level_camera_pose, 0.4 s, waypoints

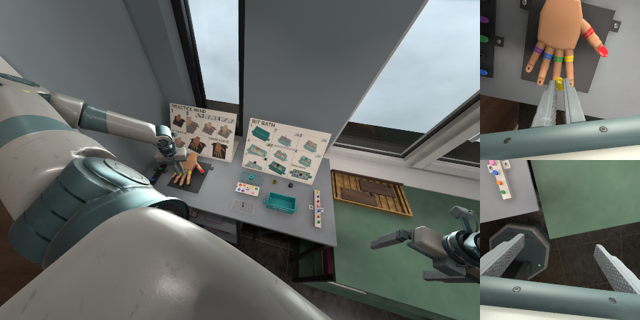R 488 572 60, 1 100 1, 82 0 -58, 128. L -310 701 461, 0 100 0, 99 0 10, 13. Base. Head 35 52. Camera 816, 0 79 61, 100 0 0
R622643265501600501582500442128 L422675365500600500599500510013 B500500500 E500500

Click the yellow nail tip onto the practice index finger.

L428675359500600500600500505000
